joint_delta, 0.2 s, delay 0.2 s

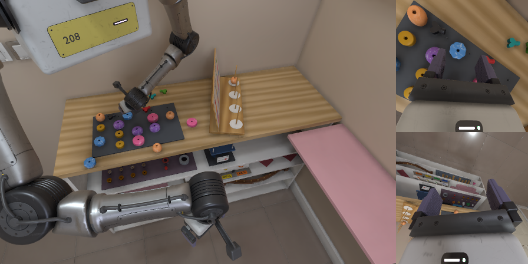R joints 43 14 -63 82 44 -93 55, 506 -42 1081, 0 0 -100, 0 -100 0, 94. L joints -21 31 -76 105 27 -82 69, -159 110 937, -67 3 -74, 5 100 0, 63. Torso joints 662. Base. Camera 630 -195 1679, -46 45 -76, 69 73 1

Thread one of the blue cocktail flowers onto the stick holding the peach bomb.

L520456422468445410445500 B500500500
